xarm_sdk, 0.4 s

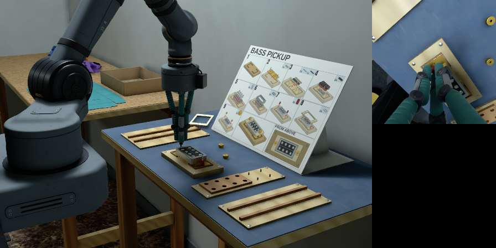R 472 243 61, 0 0 -100, 99 12 0, 8. Base. Camera -104 -839 493, 46 83 -31, 88 -48 -1
arm.set_servo_cartesian([472.3, 243.2, 60.6, 180.0, 0.0, 96.9])
arm.set_gripper_position(54)
base.move(0.0, 0.0, 0.0)

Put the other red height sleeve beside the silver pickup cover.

arm.set_servo_cartesian([472.2, 243.1, 51.2, 179.9, 0.1, 96.9])
arm.set_gripper_position(2)
base.move(0.0, 0.1, 0.0)
